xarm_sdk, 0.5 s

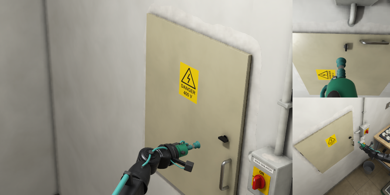R 417 -742 1354, 0 -100 0, -26 0 -97, 40. Camera -641 146 2143, 76 -50 -41, -54 -84 1
arm.set_servo_cartesian([417.4, -742.1, 1354.0, -90.0, -14.8, -179.9])
arm.set_gripper_position(850)

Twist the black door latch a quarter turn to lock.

finish()
